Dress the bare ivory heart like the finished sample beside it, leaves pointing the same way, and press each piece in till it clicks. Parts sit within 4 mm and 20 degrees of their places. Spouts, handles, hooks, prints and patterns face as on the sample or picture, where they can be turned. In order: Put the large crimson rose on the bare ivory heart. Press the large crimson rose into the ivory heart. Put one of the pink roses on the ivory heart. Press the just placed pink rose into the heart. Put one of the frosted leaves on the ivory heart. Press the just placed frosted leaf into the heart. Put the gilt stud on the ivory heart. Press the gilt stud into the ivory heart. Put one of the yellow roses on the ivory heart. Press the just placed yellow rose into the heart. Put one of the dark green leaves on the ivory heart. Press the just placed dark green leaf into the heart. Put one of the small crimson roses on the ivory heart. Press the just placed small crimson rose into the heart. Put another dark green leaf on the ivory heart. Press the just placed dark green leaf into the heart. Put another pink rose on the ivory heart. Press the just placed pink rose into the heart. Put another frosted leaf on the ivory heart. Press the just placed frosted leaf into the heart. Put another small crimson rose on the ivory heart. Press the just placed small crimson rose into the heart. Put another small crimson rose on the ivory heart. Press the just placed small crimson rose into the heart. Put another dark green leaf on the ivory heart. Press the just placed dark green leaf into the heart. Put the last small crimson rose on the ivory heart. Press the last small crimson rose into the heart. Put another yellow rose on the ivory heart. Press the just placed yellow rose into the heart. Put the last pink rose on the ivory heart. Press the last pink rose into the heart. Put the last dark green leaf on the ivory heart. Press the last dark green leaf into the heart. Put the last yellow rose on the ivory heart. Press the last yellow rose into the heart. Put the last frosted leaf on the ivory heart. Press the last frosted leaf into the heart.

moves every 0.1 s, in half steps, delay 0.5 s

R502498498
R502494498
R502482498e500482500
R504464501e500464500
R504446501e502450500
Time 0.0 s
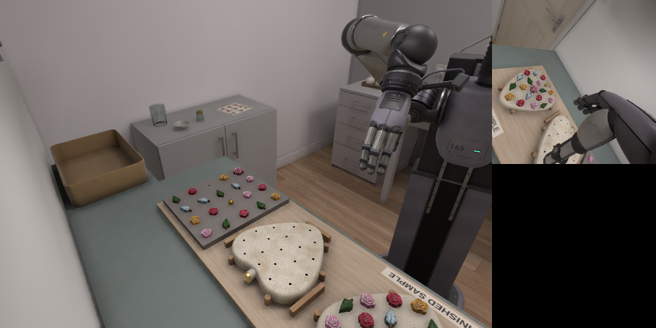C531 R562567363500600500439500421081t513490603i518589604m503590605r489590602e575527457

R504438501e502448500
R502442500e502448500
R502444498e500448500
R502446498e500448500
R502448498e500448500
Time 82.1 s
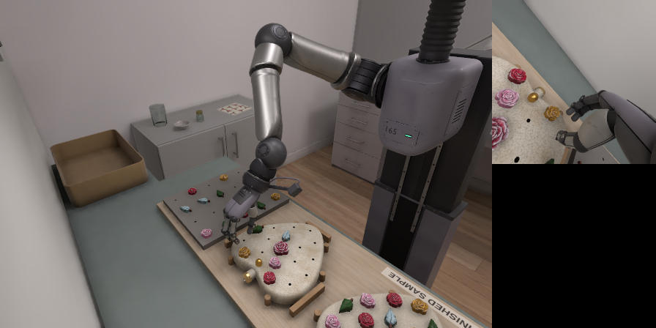C531 R492620375500600500419500442027t513520604i520559605m505559605r492534556e517527443

R463504618
R463510618500498500500
R464516609500498500500
R469520596
R476522574
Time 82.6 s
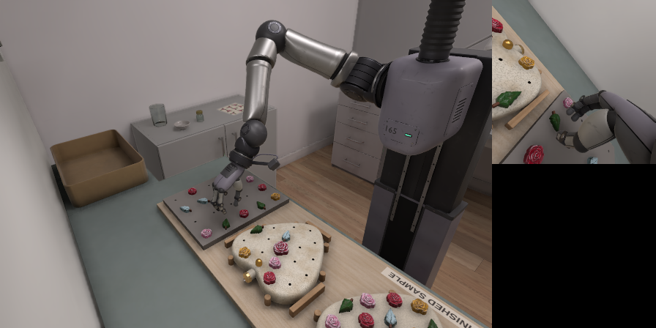C531 R483620401500600500419499441027t513520604i520559605m505559605r492534556e518527468

R485522552502498501500
R492516528
R497508512
hold
hold
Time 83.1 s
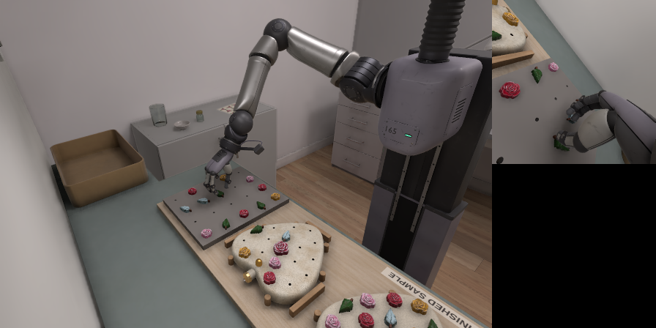C531 R475623425500600499420500440027t513520604i520559605m505559605r492534556e524527483

hold
hold
hold
R500498496
hold
hold
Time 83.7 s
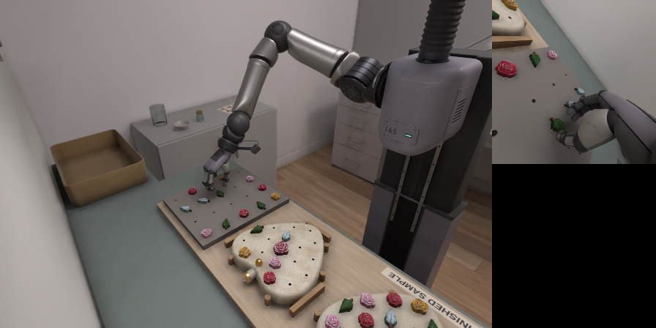C531 R474626431500600500421500439027t513520604i520559605m505559605r492534556e525529486

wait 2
R503512499
R503524499
R503528499
R502522501t500504500i500496500m500496500
R503514499t500505500i500495500m500495500
Rt500505500i500495500m500495500
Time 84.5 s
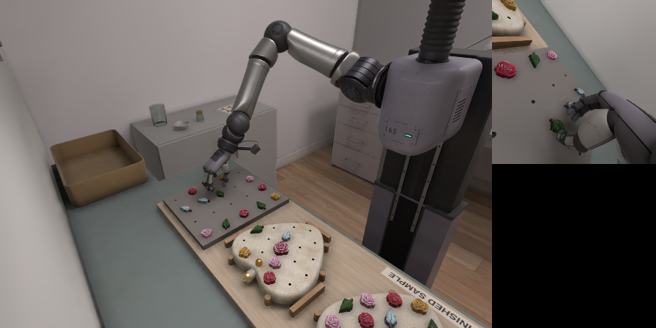C531 R474626430500600500421500439027t513520604i520559605m505559605r492534556e524529485

R501502498t500504500i500495500m500495500
Rt500504500i500495500m500496500
hold
Rt500504499i499498499m500499499r500500499
R501494498t500510497i499496498m500497498r500500497
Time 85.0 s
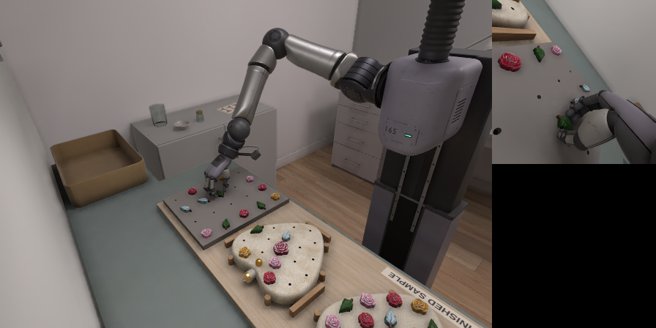C531 R474631430500600500421500439020t513523604i520556605m505556605r492534556e523534487

R501484498t501514495i499494497m500495497
R501472498500492500500
R503464495500482500500t501510497i499493498r500500498
R508456486500472500500t501507498i499494499m500496499r500500498
R517454473500464500500r500500498
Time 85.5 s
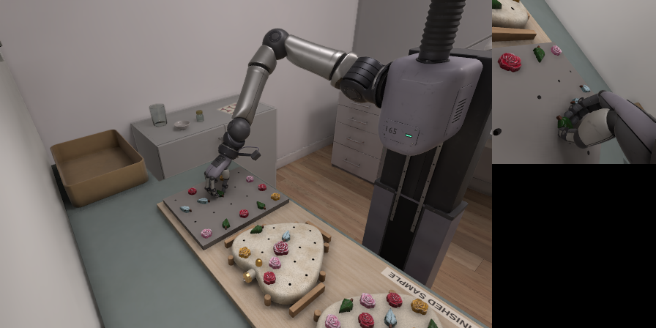C531 R474631430500600500421500439014t513525605i520553605m505551605r492534555e523534487

R526456450500458500500r500500498
R538464427500458500500t501508498r500500498
R547474404500458500500
R555484391500458500500m500497499r500501498
R560490382500456500500
